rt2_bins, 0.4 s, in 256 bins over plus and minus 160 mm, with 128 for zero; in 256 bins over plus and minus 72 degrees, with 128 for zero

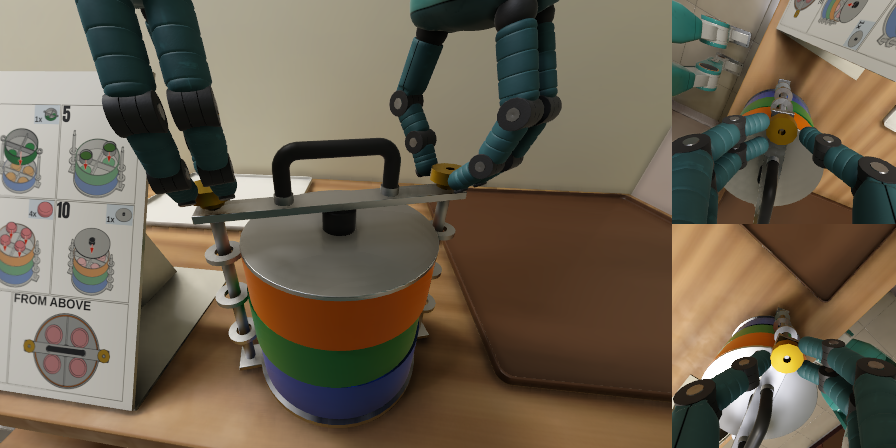R 405 -91 196, -3 -2 -100, -81 -59 4, 21, tips 0 -19 146, 12 20 147, -12 18 147. L 373 84 203, 1 -6 -100, 95 32 -1, 25, tips 0 22 145, 12 -20 146, -12 -21 146. Base. Head -1 30. Camera 199 -1 260, 87 -1 -50, -1 -100 0

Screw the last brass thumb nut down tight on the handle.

0 128 126 127 127 128 58 245 128 131 127 128 125 127 128 126 127 128 128 123 129 132 181 216 128 125 128 128 127 128 128 131 128 128 128 128 128 128
